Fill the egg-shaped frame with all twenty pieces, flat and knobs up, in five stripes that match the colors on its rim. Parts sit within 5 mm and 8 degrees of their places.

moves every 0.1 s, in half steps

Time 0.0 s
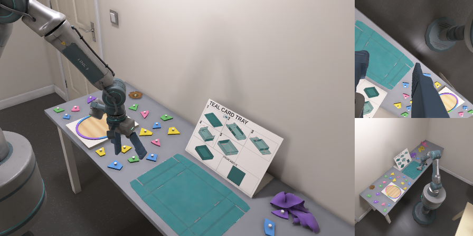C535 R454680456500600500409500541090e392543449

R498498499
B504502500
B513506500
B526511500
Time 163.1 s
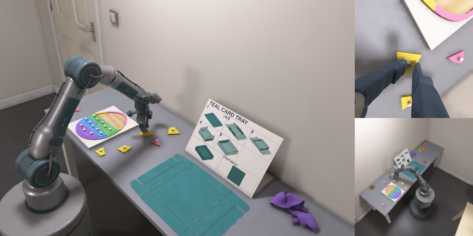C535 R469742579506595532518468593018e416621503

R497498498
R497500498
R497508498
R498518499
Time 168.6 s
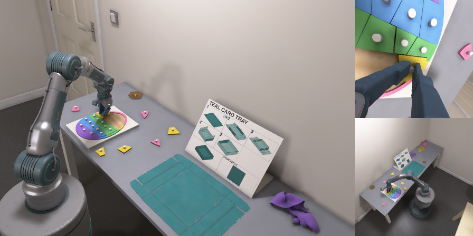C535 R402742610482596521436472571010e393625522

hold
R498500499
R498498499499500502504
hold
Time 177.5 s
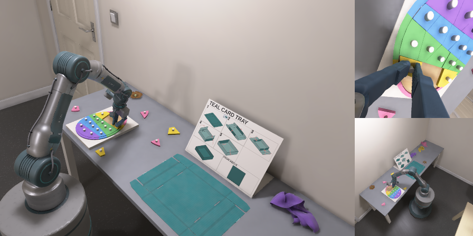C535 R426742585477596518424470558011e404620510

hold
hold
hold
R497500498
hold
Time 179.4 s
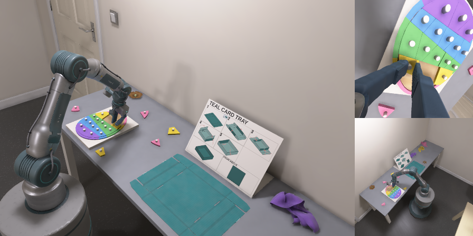C535 R425738585477596518423471557015e403618508

R493470475
R487480454502498501500
R482490427
R477496404502496501500
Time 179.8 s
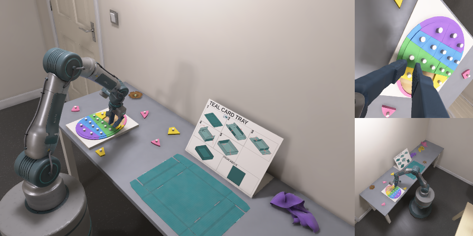C535 R422735573476595519423470556018e400613500

R473498390
R472500385499496502500
R472508385499494502500
R472518389
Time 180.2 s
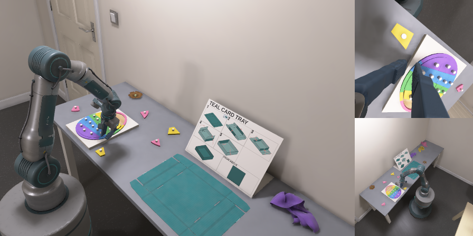C535 R416736549475595519421468553018e395606486

R475528407499496502500
R482532427
R489524455497498501500
R492512477498498499500
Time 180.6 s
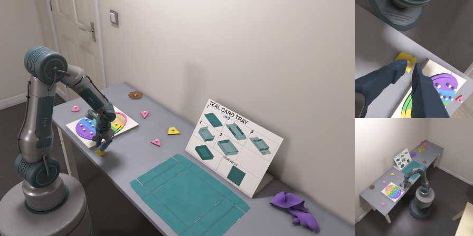C535 R412742536474595518421468552018e394604481

R498504492
hold
hold
R498498499
R498500499
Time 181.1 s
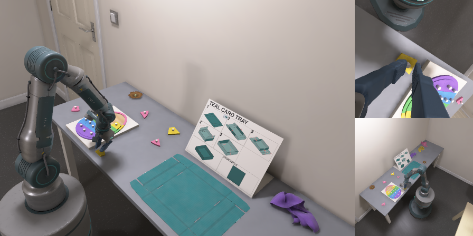C535 R412742535474595518420468552018e394604481

R498510499
R498520499
R501522498
R501518498
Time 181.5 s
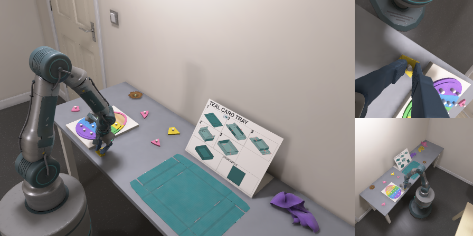C535 R413747535474595518420468552018e396605484

R498510499500500500500
R498504499
hold
R498500499
R498500499500500500490
hold
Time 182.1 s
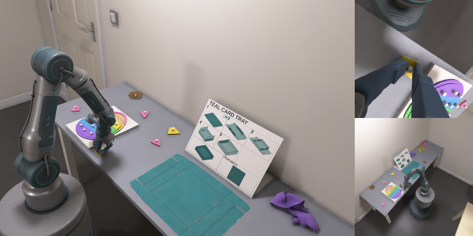C535 R413748535474595518420469552017e397606485

hold
hold
hold
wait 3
R498484499
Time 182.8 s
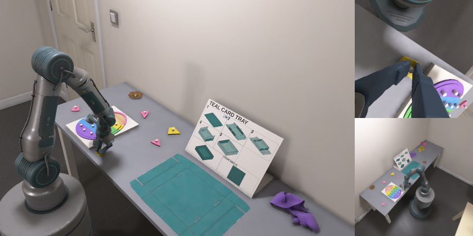C535 R413748535474595518420468552011e397606485

R498468499
R500456500500498500500
R500452504500494500492
R500456521500482500500
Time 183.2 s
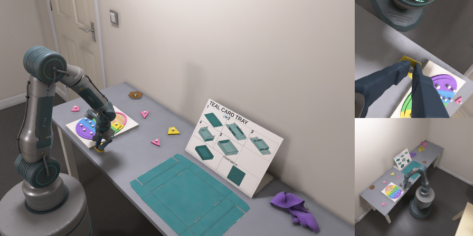C535 R413740536474595517419469550010e392603479

R500462539500466500500
R503476564500446500500
R505490584500430500500
R507498596500420500500
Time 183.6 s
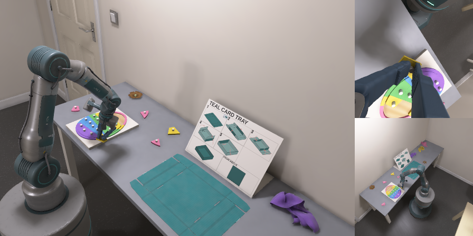C535 R414735549470595506406469517010e395607489

R508498599500416500500
R508498599500416500500
R509498600503416499500
R509500600503416499500
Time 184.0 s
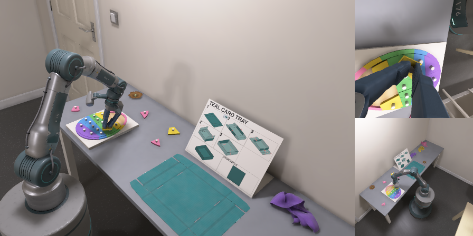C535 R416734571473595487415470457010e400618510

R510500596503420499500
R509502581501432498500
R508504562501448498500
R506504538503468499500
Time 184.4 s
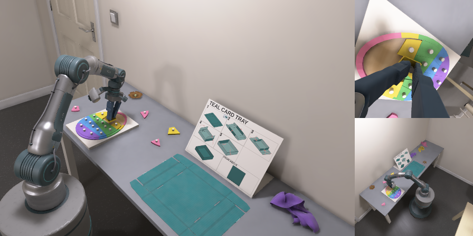C535 R418735589483595475447470421010e399630525

R503502518503484499500
hold
R500498500500500500504
R501498498500500500500
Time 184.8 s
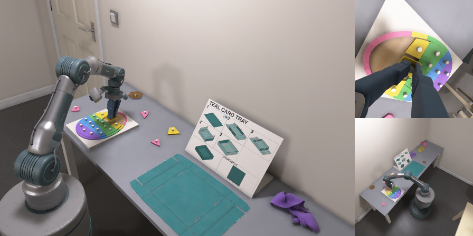C535 R419736591485596475453471417010e399632527

hold
R499498497
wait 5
R501496498
hold
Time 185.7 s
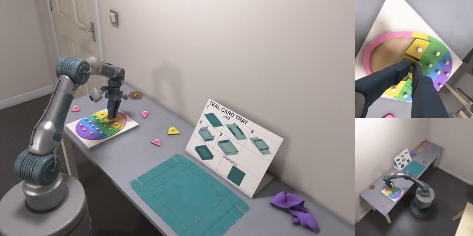C535 R419736591485596475453471417010e399632527

hold
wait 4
R499506497
R499516497501498498500
R501520498
